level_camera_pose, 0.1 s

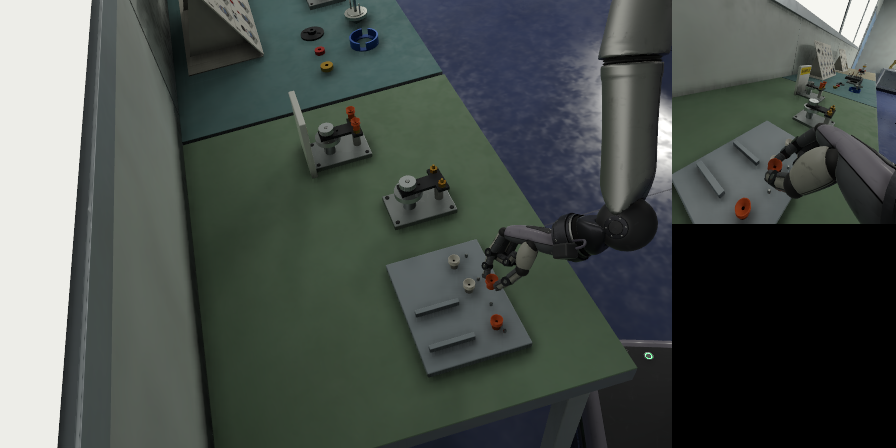R 122 744 532, -56 77 -31, -48 0 88, 5, tips 13 26 104, 13 50 105, 6 37 55, -8 34 50. Base. Camera 817, -11 74 66, 99 15 0
R531686383444577469452500588005t500500500i500500500m500500500r500500500 B500500500

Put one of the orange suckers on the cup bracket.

R528678394444577469452500588000t502511497i502489496m500500499r500501498
